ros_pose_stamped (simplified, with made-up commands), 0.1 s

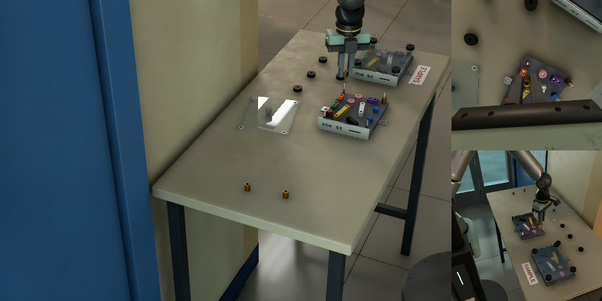R -23 -454 893, 0 0 -100, -51 86 0, 12. Camera 1689 48 1849, -73 -38 -57, -44 90 -3
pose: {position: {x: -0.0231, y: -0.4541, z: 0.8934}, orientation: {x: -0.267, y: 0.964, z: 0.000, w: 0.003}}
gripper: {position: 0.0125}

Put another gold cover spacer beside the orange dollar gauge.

pose: {position: {x: -0.0334, y: -0.4578, z: 0.8861}, orientation: {x: -0.257, y: 0.966, z: 0.000, w: -0.001}}
gripper: {position: 0.0001}
